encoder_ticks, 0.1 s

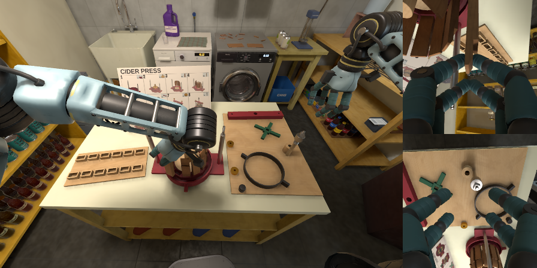R joints 89 65 -68 76 -95 110 19, 499 -450 1104, 0 1 -100, -99 15 1, 45, tips 19 -30 131, 19 30 131, -19 30 131, -19 -30 131. L joints 114 9 -112 109 -93 99 -121, 429 79 1032, 37 50 -78, -81 58 -1, 2, tips 19 8 130, 19 -10 131, -19 -5 130, -19 5 130. Torso joints 728. Base. Head -6 48. Camera 132 -12 1427, 67 -7 -74, -11 -99 0
3057,2786,1277,2916,963,3304,2268,45,19,-30,131,19,30,131,-19,30,131,-19,-30,131,3348,2150,772,3289,992,3173,669,2,19,8,130,19,-10,131,-19,-5,130,-19,5,130,728,0,0,2048,1977,2589

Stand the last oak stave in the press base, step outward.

3057,2786,1278,2918,964,3305,2270,45,19,-31,131,19,30,131,-19,30,131,-19,-30,131,3320,2099,762,3224,965,3151,646,0,19,-7,123,19,15,118,-19,15,117,-19,-15,117,728,0,0,2048,1977,2589
